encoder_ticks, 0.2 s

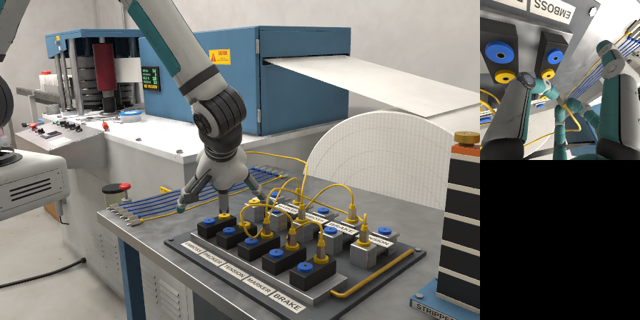R joints 63 26 123 52 50 -138, 387 -298 898, 51 34 -79, 65 44 61, 21, tips 0 -17 132, 89 -29 145, 11 15 132, -12 15 132, -95 -31 143. Torso joints 654. Base. Camera -289 -756 1189, 82 50 -26, 51 -86 -3
2761,2341,3446,2645,2621,476,21,0,-17,132,89,-29,145,11,15,132,-12,15,132,-95,-31,143,654,0,0,2048

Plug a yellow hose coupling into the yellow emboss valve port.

2761,2371,3444,2664,2604,448,6,0,-14,129,89,-29,145,7,12,129,-6,13,129,-100,-33,140,654,0,0,2048
